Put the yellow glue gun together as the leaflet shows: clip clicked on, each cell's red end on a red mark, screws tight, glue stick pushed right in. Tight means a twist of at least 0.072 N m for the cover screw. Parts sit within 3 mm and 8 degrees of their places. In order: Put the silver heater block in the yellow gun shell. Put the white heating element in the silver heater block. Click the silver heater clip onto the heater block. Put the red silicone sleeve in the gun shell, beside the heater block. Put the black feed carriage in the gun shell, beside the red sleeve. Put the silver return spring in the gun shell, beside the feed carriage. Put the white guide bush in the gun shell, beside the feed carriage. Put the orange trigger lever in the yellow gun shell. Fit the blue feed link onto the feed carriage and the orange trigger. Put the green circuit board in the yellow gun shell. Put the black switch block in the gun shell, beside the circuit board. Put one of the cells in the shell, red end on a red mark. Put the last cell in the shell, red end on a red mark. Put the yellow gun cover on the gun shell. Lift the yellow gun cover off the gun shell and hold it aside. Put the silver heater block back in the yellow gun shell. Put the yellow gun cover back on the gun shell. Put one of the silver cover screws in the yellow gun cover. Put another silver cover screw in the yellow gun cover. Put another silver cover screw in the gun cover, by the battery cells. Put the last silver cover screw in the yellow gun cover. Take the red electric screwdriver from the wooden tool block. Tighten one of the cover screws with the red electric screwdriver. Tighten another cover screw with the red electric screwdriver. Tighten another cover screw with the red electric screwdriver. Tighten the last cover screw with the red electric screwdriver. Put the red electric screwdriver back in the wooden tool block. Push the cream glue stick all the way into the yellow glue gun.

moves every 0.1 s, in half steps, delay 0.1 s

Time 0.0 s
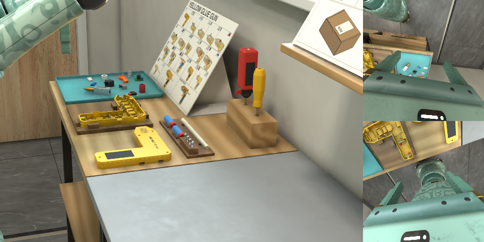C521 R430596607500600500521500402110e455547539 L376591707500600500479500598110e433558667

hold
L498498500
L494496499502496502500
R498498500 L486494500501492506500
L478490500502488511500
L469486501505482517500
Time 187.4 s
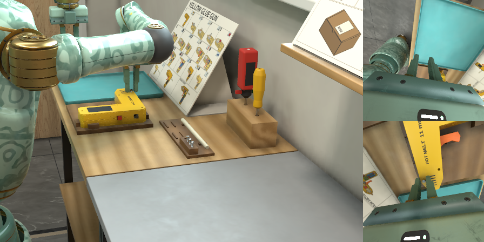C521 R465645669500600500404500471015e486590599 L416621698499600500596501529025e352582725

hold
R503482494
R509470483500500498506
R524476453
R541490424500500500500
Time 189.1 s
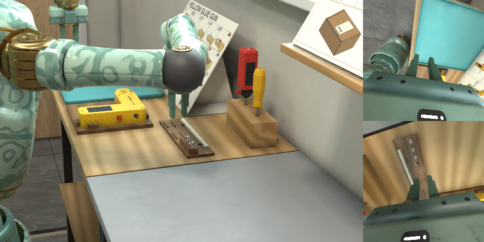C521 R502640603501600500405501470021e501586530 L416621698499600500596500529025e352582725

R518522462
R509522481
R503516492
R500508498
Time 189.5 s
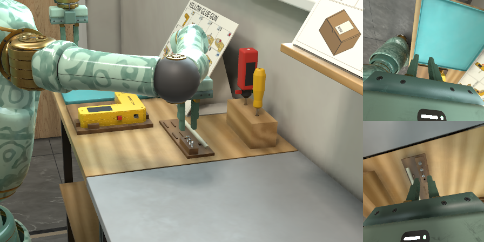C521 R507645594500600499405500470021e499588522 L416621698499600500596501529025e352582725

hold
R500500500
R500500500
hold
R498500500
hold
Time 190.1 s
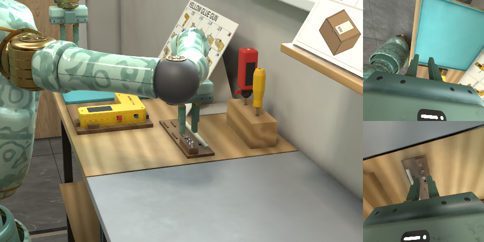C521 R507646594500600499405500470021e499589522 L416621698499600500596501529025e352582725

hold
R498506500
R498512500
R498512500
R500510500
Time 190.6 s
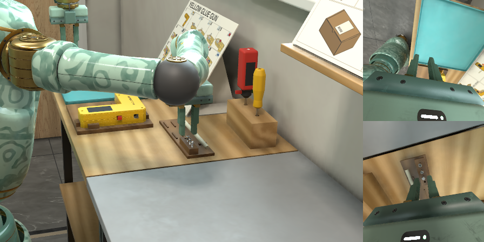C521 R507647594500600499405500470021e499589522 L416621698499600500596501529025e352582725

R500508500
R498506498
R498502498
R498500500500502500500
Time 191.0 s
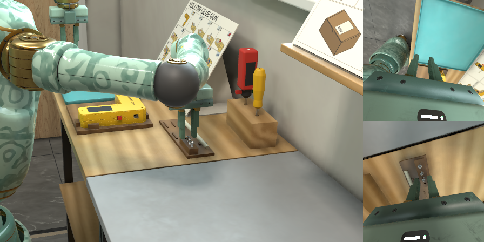C521 R507650594500600499405500470021e499590522 L416621698499600500596501529025e352582725

R500500500500502500487
hold
hold
hold
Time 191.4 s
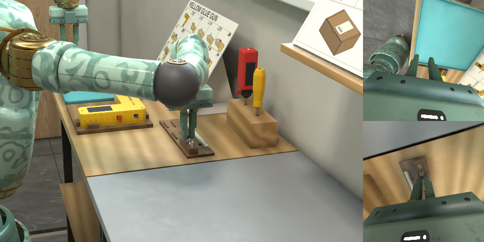C521 R507650594500600499404500471008e499590522 L416621698499600500596501529025e352582725

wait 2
R498492500
R498484500
R498474500
R498466500
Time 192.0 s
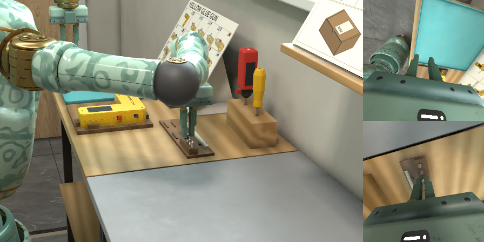C521 R507648594500600499404500471009e499590522 L416621698499600500596501529025e352582725

R495458503
R488452514
R467452543
R448462571
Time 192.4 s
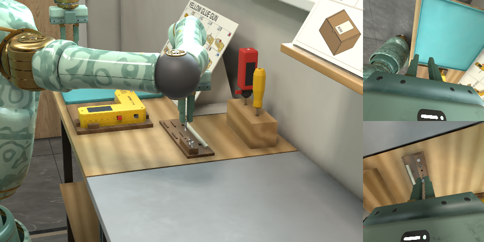C521 R505639595501600499404500471009e499586523 L416621698499600500596501529025e352582725

R439478585
R435492591
R435498591
R435500591
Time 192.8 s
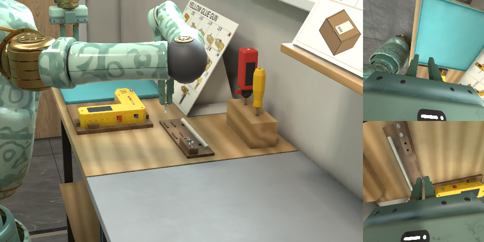C521 R490634616501600499404500471009e503584542 L416621698499600500596501529025e352582725

R435500591
R435500591
R432500592
R433500590
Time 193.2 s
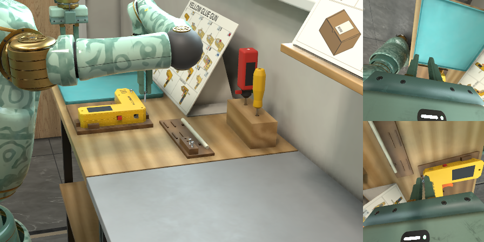C521 R476634636501600499404500471009e502584566 L416621698499600500596501529025e352582725

R437500585
R444500580
R453502567
R461504552
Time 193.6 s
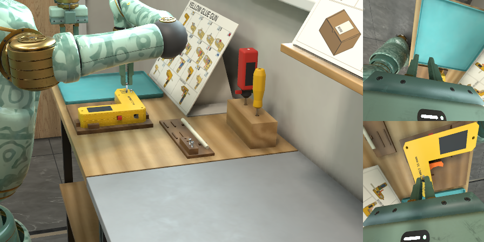C521 R462634654501600499404500471009e494583587 L416621698499600500596501529025e352582725

R476508535e478514535
R486510522
R492510511
R497508504
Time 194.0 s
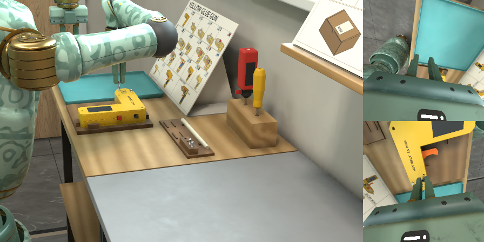C521 R457636661500600499404500471009e488585596 L416621698499600500596501529025e352582725

R500506500
R500504498
R500502498
hold
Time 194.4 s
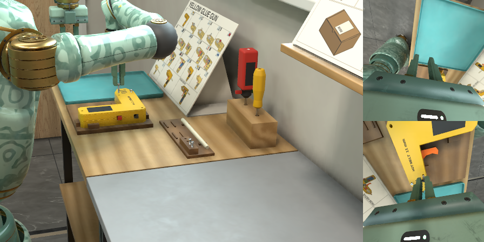C521 R457637662500600500404500471009e488586596 L416621698499600500596501529025e352582725

hold
R500500500
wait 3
R498500500
R500502500
R500504500
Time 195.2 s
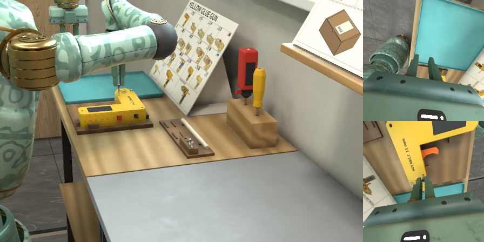C521 R457638662500600500404500471009e488586596 L416621698499600500596501529025e352582725

R500504500
R500504500
R500506500
R498508500
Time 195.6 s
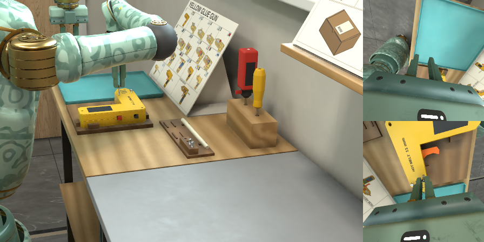C521 R457639662500600500404500471009e488587596 L416621698499600500596501529025e352582725

R498510500
R498510498
R500510498
R500510500
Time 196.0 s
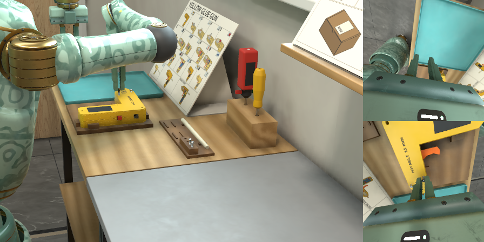C521 R457641662501600500404500471009e488589596 L416621698499600500596501529025e352582725

R500510500
R498510500
R498510498
R500506498
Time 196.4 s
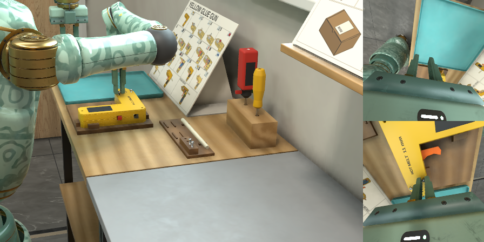C521 R457644662500600500404500471009e488590596 L416621698499600500596501529025e352582725

R500498500
hold
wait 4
R500498500500500500506
hold
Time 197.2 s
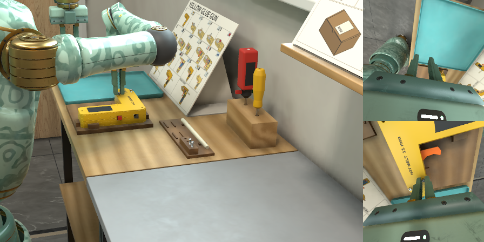C521 R457644662500600500404500471009e488591596 L416621698499600500596501529025e352582725

R500500498
R500500498
hold
hold
R501484496
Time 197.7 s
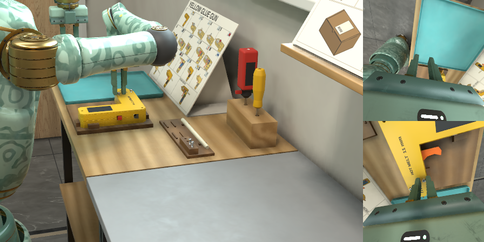C521 R457644662500600500404500471015e488591596 L416621698499600500596501529025e352582725

R506472489500500500506
R524476463
R541488438
R554496420
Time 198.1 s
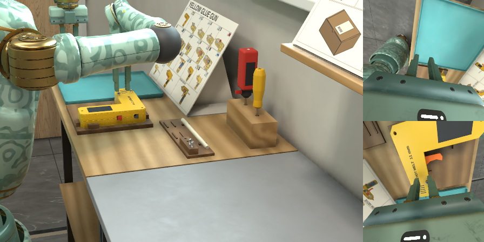C521 R461640656500600500404500471021e491588593 L416621698499600500596500529025e352582725

R559500410
R562500409
R562498409
R562498409
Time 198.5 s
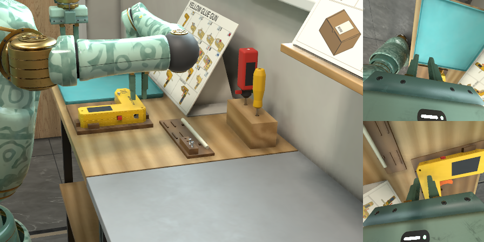C521 R474640637500600500404500471021e500587572 L416621698499600500596500529025e352582725

R562500409e512502399
R562500409
R562500409
R562498409
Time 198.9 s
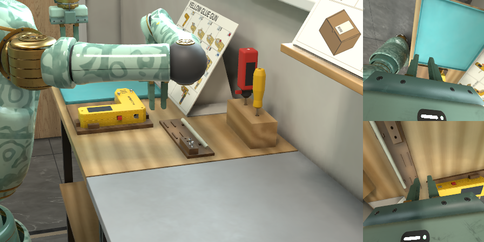C521 R488640618500600500404500471021e504587549 L416621698499600500596500529025e352582725

R561498411
R556502416
R551504423
R541510436
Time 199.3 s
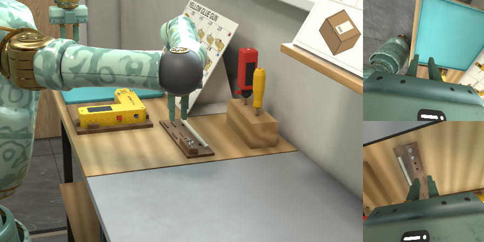C521 R500640601500600500404500471021e501586528 L416621698499600500596500529025e352582725

R530516452500500498500
R519520471
R508520487
R503514496
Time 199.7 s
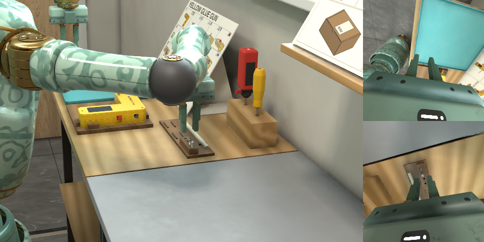C521 R508644590501600500404500471021e497587518 L416621698499600500596500529025e352582725

R500508498
hold
R500502500
hold
